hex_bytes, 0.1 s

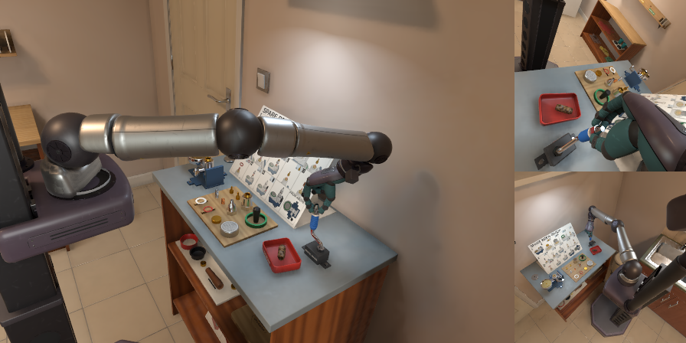R 196 555 789, 1 100 -1, -90 1 43, 11, tips 16 33 124, 24 59 125, 6 61 126, -10 42 58, -22 41 52. Base. Camera 713, 3 49 87, 100 -6 0

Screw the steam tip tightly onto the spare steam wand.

8068007F880B809AACFFF800800800800800800800800800800800800800800800800800800
